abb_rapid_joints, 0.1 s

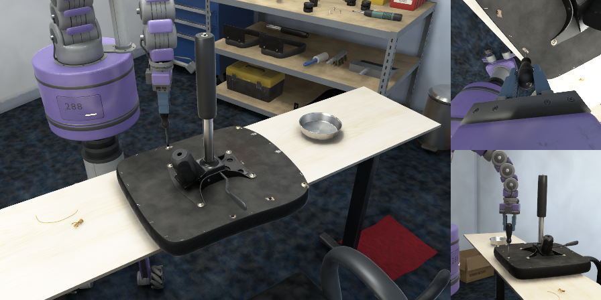R joints -33 8 -23 28 56 17 104, 335 303 213, -1 -3 -100, 100 -4 -1, 32. Torso joints 103. Base. Camera 1474 411 826, -82 5 -57, 7 100 -1
MoveAbsJ [-32.7,8.4,-23.1,28.3,56.2,17.1,104.4], vmax, fine, tool0;
g_MoveTo 32.4;
Set_torso [103.5];
Set_base [0.0,0.0,0.0];

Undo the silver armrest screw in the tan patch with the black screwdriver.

MoveAbsJ [-32.9,8.8,-22.9,28.3,56.2,16.7,103.9], vmax, fine, tool0;
g_MoveTo 0.0;
